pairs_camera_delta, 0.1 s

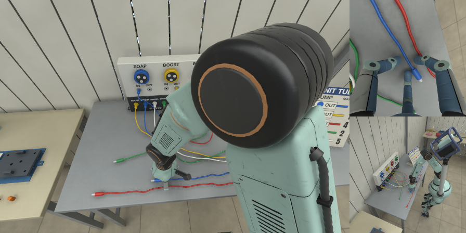R -38 255 655, 0 65 76, -82 44 -38, 30, tips 0 -23 146, 20 11 146, -20 12 146. Base. Head -6 49. Camera 676, 0 -66 -75

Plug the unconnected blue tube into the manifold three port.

position x=+0 y=+0 z=+0 grip=-6 thumb thumb_x=+0 thumb_y=+4 thumb_z=+0 index index_x=-4 index_y=-2 index_z=+0 middle middle_x=+4 middle_y=-2 middle_z=+0 | base forward=+0 left=+0 turn_left=+0.0
